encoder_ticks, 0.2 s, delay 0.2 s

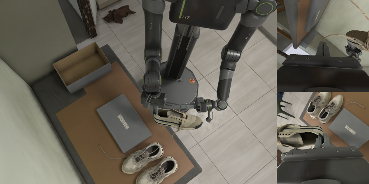R joints 25 -6 106 4 -108 13, 558 -127 325, 36 19 -92, -3 -98 -21, 7. L joints 5 0 68 87 -76 17, 446 27 177, 20 -97 -12, 56 2 83, 1. Torso joints 923. Camera 902 -157 1381, -38 -6 -92, -19 98 2
2337,1980,3251,2092,824,2200,7,2101,2048,2827,3042,1185,2246,1,923

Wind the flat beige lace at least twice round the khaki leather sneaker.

2336,1983,3253,2099,825,2203,0,2101,2047,2828,3041,1186,2247,0,923
